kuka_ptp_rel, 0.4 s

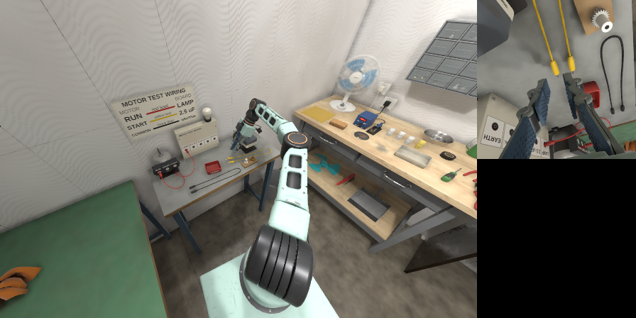R joints 49 91 87 47 -61 86 -90, 648 -169 80, 4 47 -88, -100 7 0, 24. Torso joints 400. Camera -6 101 717, 63 -29 -72, -42 -91 0

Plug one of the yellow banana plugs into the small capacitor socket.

PTP_REL {A1 -0.43, A2 0.73, A3 -0.48, A4 0.09, A5 -0.11, A6 -0.94, A7 0.04}
GRIP(20.2)
